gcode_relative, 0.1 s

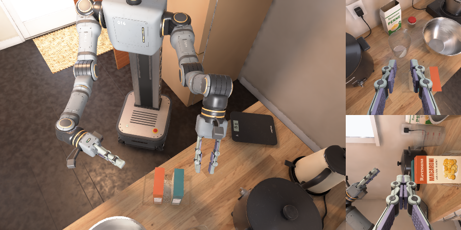R 744 116 230, 35 94 -6, -2 -6 -100, 0. L 749 386 356, 70 5 -71, 11 -99 4, 27. Camera 988 291 988, -52 -3 -85, -16 98 6

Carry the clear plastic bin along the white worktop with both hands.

T1 G91 G1 X-0.1 Y-0.5 Z-8.4
T2 G91 G1 X-0.2 Y-0.2 Z-8.4
